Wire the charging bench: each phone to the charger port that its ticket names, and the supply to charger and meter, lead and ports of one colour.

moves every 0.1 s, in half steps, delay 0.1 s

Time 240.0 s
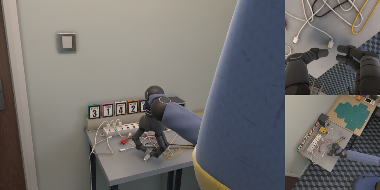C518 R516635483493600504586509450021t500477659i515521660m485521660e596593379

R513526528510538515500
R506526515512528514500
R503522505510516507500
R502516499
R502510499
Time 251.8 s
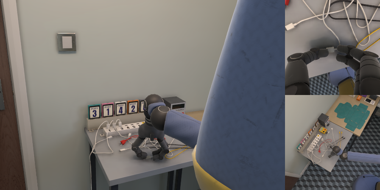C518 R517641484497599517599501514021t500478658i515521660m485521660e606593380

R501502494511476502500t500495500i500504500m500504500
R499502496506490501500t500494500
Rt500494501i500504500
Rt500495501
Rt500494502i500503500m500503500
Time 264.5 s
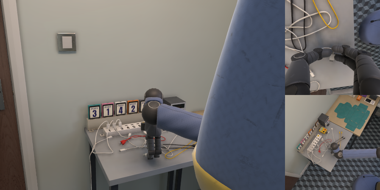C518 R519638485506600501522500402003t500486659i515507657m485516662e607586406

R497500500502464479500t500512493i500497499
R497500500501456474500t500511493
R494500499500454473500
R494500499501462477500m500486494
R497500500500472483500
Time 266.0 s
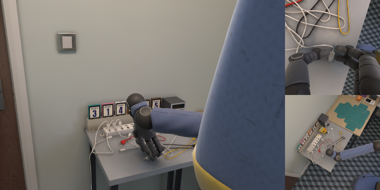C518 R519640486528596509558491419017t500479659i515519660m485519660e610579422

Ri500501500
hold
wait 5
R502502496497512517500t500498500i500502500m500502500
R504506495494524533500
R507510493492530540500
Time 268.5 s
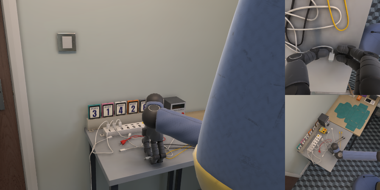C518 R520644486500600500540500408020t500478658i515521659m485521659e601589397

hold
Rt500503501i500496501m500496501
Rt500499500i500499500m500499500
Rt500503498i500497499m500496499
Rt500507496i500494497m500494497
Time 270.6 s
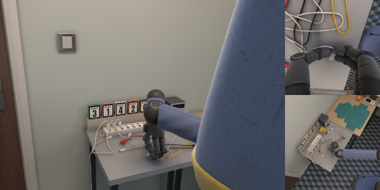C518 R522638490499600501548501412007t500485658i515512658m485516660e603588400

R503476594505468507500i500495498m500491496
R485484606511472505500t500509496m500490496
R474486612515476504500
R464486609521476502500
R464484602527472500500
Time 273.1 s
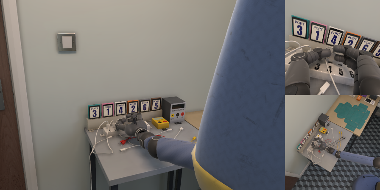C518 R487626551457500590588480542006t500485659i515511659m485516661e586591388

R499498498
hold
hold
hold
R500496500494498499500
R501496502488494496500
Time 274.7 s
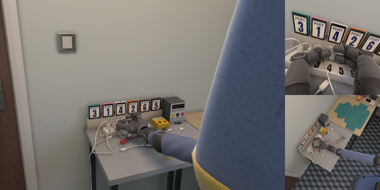C518 R487628552452511587585483549006t500485659i515511658m485516661e590591390

hold
R498498497
hold
R499498496
hold
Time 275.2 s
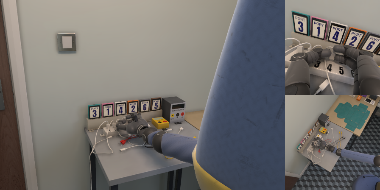C518 R487628552452511587585483549006t500486659i515511658m485516661e590591390

R500498497
hold
R499496498
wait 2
R499500498t500514491i500491495m500485492
R499506498t500518488i500488493m500482490
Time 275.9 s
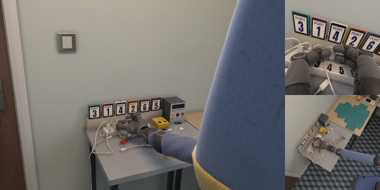C518 R487628552452511587585483549005t500486659i515510658m485517661e590591390

R500510497
R502516499m500481490
R502518499t500518488i500489494
R502518499
R502516499t500518488m500481490
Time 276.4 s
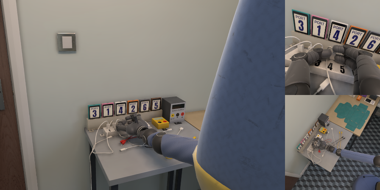C518 R486630552452511587585483549004t500487658i515509658m485516661e589590391

R502518499
hold
R502518499
hold
hold
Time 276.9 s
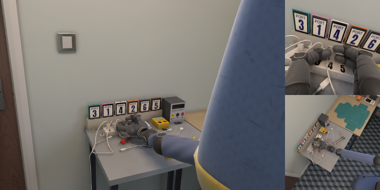C518 R486630552451510587585483550004t500487658i515509658m485516661e589590391

R502510499
R502502499
Rt500512492i500493496m500486493
Rt500501498i500503500m500496497
Rt500493501i500510502m500503499
Rt500491501i500510502m500504499
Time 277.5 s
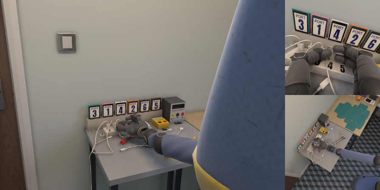C518 R487630552451511587585483550006t500486658i515511658m485516661e590591390

R499500498t500491501i500510502m500505499
Rt500492501i500505501m500503500
Ri500501500m500501500
Rt500494502
hold
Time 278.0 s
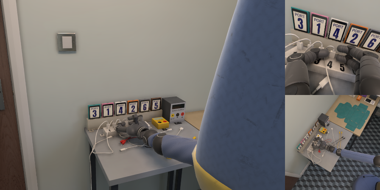C518 R487631552452511587585483549020t500478657i515521660m485520660e590591390

Rt500495503
Rt500496503
hold
Rt500497502
R499496496t500502500i500497499m500498499
R502496489t500506498i500494497m500494498
R508494477499502498500t500511496i500491496m500491496
R519490464497502495500t500510496i500492497m500492497
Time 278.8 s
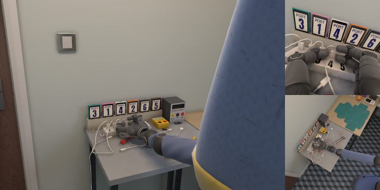C518 R487631550452512587585482549010t500483656i515516658m485516658e591591388

R527482451489500491500t500496503i500504502m500503502
R530472449477500485500i500506503
R527466451465502478500
R520462459459502473500t500497501e513502491
R517460466455502471500e499498513
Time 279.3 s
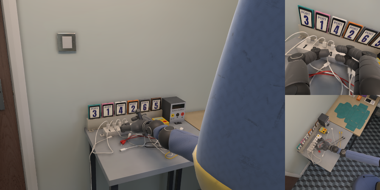C518 R494625538457538582583481553016t500480658i515518660m485519660e598594378

R518462470452502470500e485494530
R519464474450500472500e471490545
R522466479448500471500
R527470483444500469500
R531476485440500467500
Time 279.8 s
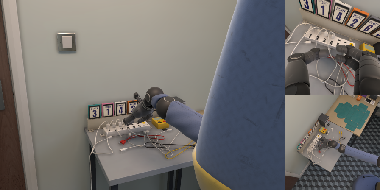C518 R501619531472579555579486560017t500479658i515519660m485519660e591591389

R542484490437500466500
R551490493434500466500
R562500490440500471500
R565512488452500478500
R563530485468500483500
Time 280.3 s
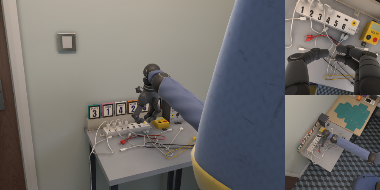C518 R515620527495599509577498564017t500479658i515519660m485519660e577583407

R552540487482500488500
R536546492490498493500
R517544496
R503532498499500498500
R500520497
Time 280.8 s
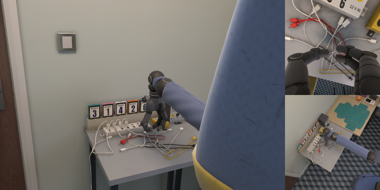C518 R523631526501600500576500565017t500479658i515519660m485519660e579583408

R502508499
hold
hold
hold
hold
R489504498495520493500t500501500
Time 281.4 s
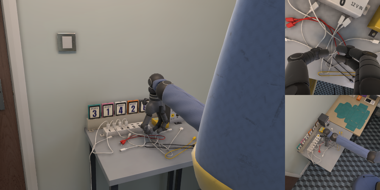C518 R524632526501600500576500565017t500479658i515519660m485519660e580583408

R481512501491540487500
R478520503490548483500
R481528501490544483500
R487526499492532489500
R493522497495518493500
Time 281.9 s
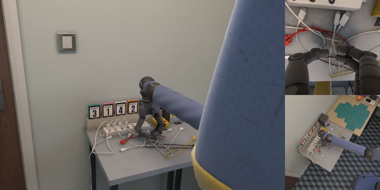C518 R519639526511599489594493535016t500480658i515519660m485519660e577578420

R498516497499508498500
R500512497
R500506497
hold
R499498498
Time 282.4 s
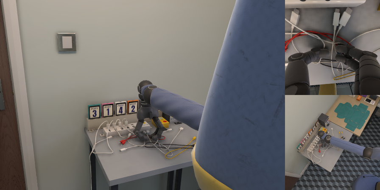C518 R519642526512599488595493531016t500480658i515519660m485519660e576577420

hold
hold
hold
R501496494515498504500
R503498493530498508500
R506500491537498511500
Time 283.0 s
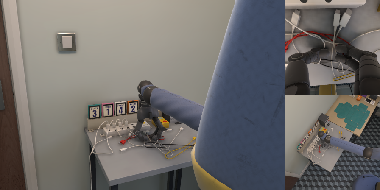C518 R519642526509600498595492531016t500480658i515519660m485519660e580580415

R504496492535498512500
R501498494523498508500
hold
hold
R499498498t500504500i500496500m500496500
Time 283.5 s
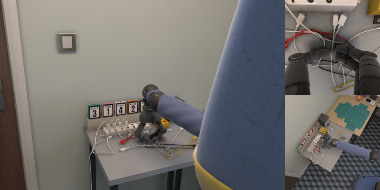C518 R519642526504599515595492531016t500480658i515519660m485519660e587585407

Rm500495500
Rt500504500i500495500m500495500
Rt500503501i500495501m500495500
Rt500503501m500495500
Rt500503500i500495500m500495500
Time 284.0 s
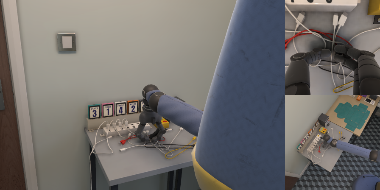C518 R519642526504599515595492531005t500486659i515512661m485513660e587585407

Rt500504500i500494500m500495500
Rt500504500i500494500m500494500
Rt500504500i500495500m500494500
Rt500505499i500495499m500494499
Rt500505499m500495499
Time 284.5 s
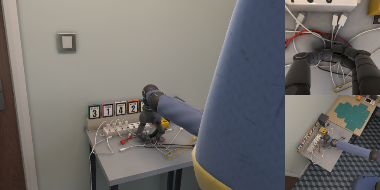C518 R519642526504599515595492531000t500490659i515506661m485507661e587585407

Rt500505499
Rt500502498m500498498
Rt500504497i500495498m500496498
Rt500505496i500494497m500494497
hold
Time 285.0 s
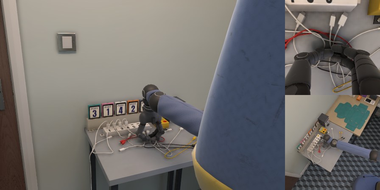C518 R519642526504599515595492531000t500491660i515505661m485506661e587585407

hold
hold
hold
hold
hold
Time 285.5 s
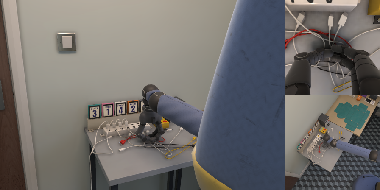C518 R519642526504599515595492531000t500491660i515505661m485505660e587585407

hold
R500496497
R500490497
R500482497
R499472498
R500464497
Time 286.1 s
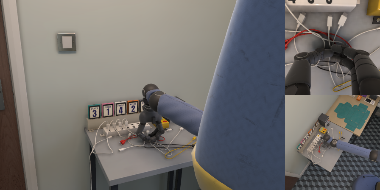C518 R519640526504599515595492531000t500491660i515505661m485505660e588585407

R504462492
R507468485
R504478488
hold
hold
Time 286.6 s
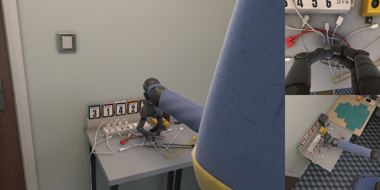C518 R520634524504599515595492531000t500491660i515505661m485505660e590585407

hold
hold
hold
hold
hold
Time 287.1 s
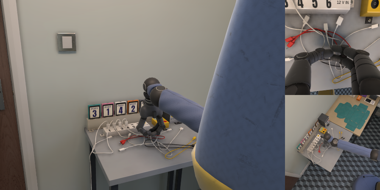C518 R520634524504599515595492531000t500491660i515505661m485505660e590585408

R501490494500498500500
R502486489500496500500
R503478480500490500500
R503474473500484500500
R500472466500474500500
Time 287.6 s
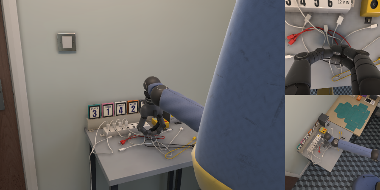C518 R520630521503599515592492538000t500491659i515505661m485505660e591586405

R495476459500464500500
R489482454500454500500
R487488450500446500500
R486492449500442500500
R483494448500442500500e466512438
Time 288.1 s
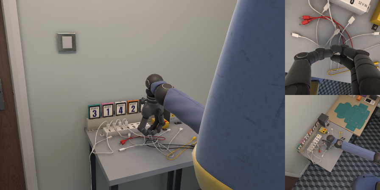C518 R518626511497599515572491569000t500491659i515505661m485505660e590590393

R484496450500442500500
R482496451500442500500
R482498454500440500500
R480500455500440500500
R479502456500440500500
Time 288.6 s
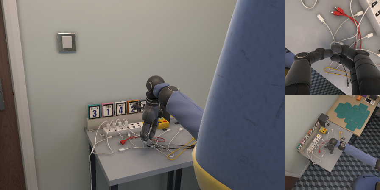C518 R513626499490599512526491596000t500491659i515505661m485505660e580592378

R478504459500440500500
R478506462498440501500
R476508463500442500500
R477512467500448497500
R483516473501454494500
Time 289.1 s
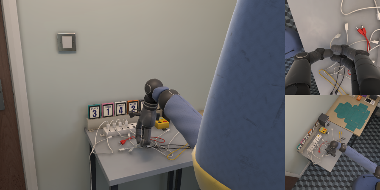C518 R507629488486599505469491595000t500491659i515505661m485504660e570590370

R492520481503468493500
R499528491504480492500
R504534499505492489500
R508534504505498489500
R509530506505500494500
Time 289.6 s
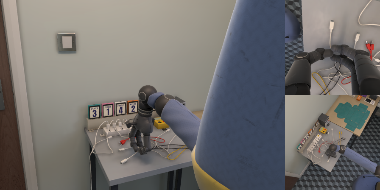C518 R506637486493600505453492588000t500491659i515505661m485504660e578592375

R508524504505500497500
R506516501
R503508500
R503502500500500500500
hold
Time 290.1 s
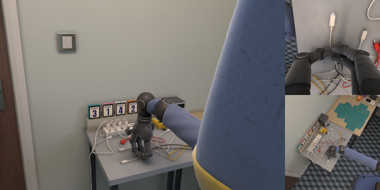C518 R508642488496600508452491587000t500491659i515505661m485504660e583592377

hold
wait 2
Rt500504497i500497498m500498498
Rt500496498i500506499m500506499
Rt500487500i500515500m500516500
Rt500484500i500518500m500519500
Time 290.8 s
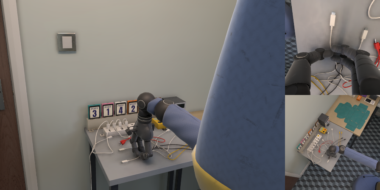C518 R508642488496600508452491588000t500487658i515509660m485509659e583592377

hold
Rm500507500
Ri500503500
hold
hold
hold
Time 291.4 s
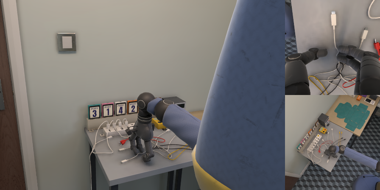C518 R508642488496600508452491588026t500475659i515523660m485523660e583592377

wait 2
R500492497
R500484497
R499472498
R499458498
R498460497
R498476497
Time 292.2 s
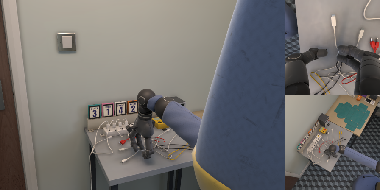C518 R508635488496600508452491588026t500475659i515523660m485523660e580592376

hold
hold
hold
hold
R502502496511500505500t500493500i500508500m500508500
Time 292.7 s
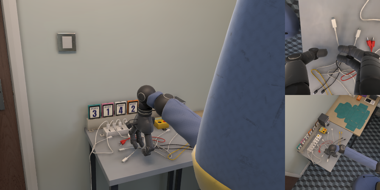C518 R508635488496600508452491588026t500475659i515523660m485523660e580592376

R502506496520500510500t500487504i500515505m500515506
R505508494524500513500
R504506495525500514500
R500504500521500512500t500497501m500503501
R496500505514500510500
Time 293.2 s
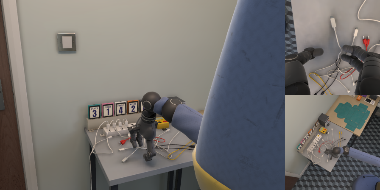C518 R508637488487596526454471584053t500462663i515538665m485537666e602594376

R491492509
R491486509
R493474510492500496500
R495470506484500492500
R494476502485500493500
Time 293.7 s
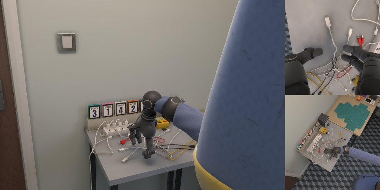C518 R506633491487596523454473585054t500461663i515538665m485538665e594593377

hold
hold
hold
hold
hold
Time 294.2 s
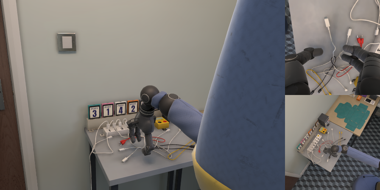C518 R507632491489597521454477586054t500461663i515538665m485538665e590593376

R498498497
hold
R499494498t500502499i500496495m500496495
R502486506502496499500t500513496i500488495m500488495
R504476517500492497500i500488496
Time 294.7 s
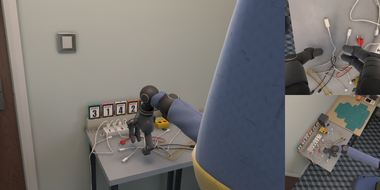C518 R506631492489597521453476585046t500465662i515534662m485534662e590593377

R506464535499484496500t500509497i500490498m500490498
R505456553498476494500t500502499i500494499m500494499
R509458575495462493500i500495500m500494500e404474551
R512464590494452492500t500504500i500500499m500500499e391464568
R514476598494444492500t500506499i500500499m500500499e405456590
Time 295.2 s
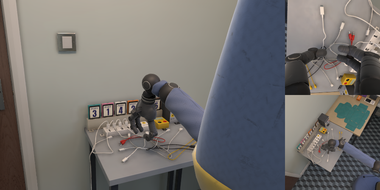C518 R509622508489598515431482570027t500474659i515523660m485522660e570588386

R515486604494438492500t500502500i500498500m500499500e434450611
R518492608495436489500t500499499i500499500m500498500e462446625
R518494608496436488500t500500499i500497500m500497500
R519496602496436488500t500500499i500500501m500499500
R515500597497440490500t500502500i500499500m500499500
